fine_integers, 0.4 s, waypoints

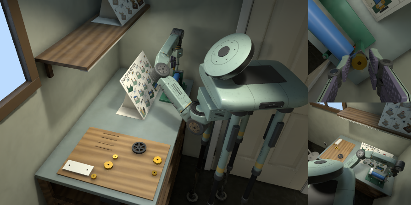R 258 -548 170, 0 0 -100, 44 -90 0, 32. Base. Camera 653 1026 1082, -13 -78 -61, -99 14 3
25844,-54785,17046,30607,7080,1,3245,0,0,0

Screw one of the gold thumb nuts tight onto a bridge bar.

25795,-54820,17102,31401,-728,-7,1383,-20,1,0
